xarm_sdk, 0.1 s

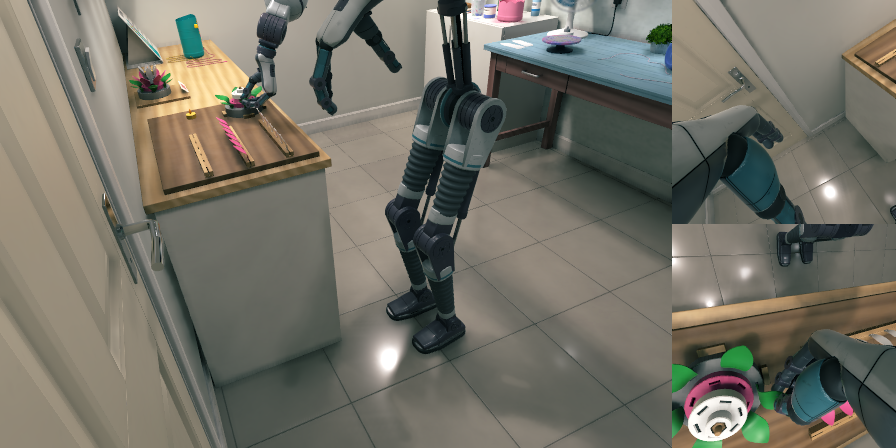R 456 -487 893, 71 -43 -56, -24 60 -76, 0, tips 22 48 153, 34 65 155, 10 66 154. L 419 350 1148, -30 0 -96, -96 0 30, 119, tips 22 14 152, 30 -130 154, 6 -130 154. Base. Camera 780 1089 1398, -30 -77 -56, -91 41 -7
right.set_servo_cartesian([456.5, -487.4, 892.7, -126.1, 18.8, -134.8])
right.set_gripper_position(0)
right.move_thumb(21.9, 47.9, 153.0)
right.move_index(34.5, 65.0, 154.7)
right.move_middle(9.5, 66.4, 154.5)
left.set_servo_cartesian([419.2, 350.5, 1147.6, 162.8, -0.2, -90.1])
left.set_gripper_position(850)
left.move_thumb(21.5, 13.6, 151.9)
left.move_index(29.9, -129.6, 153.6)
left.move_middle(5.8, -130.1, 154.5)
base.move(0.0, 0.0, 0.0)

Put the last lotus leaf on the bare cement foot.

right.set_servo_cartesian([450.4, -487.7, 888.1, -121.6, 22.4, -133.2])
right.move_thumb(23.6, 55.5, 150.6)
right.move_index(33.2, 60.7, 153.1)
right.move_middle(8.9, 63.3, 153.1)
left.set_servo_cartesian([418.6, 350.4, 1147.8, 162.8, -0.2, -90.1])
base.move(0.0, -0.1, 0.0)
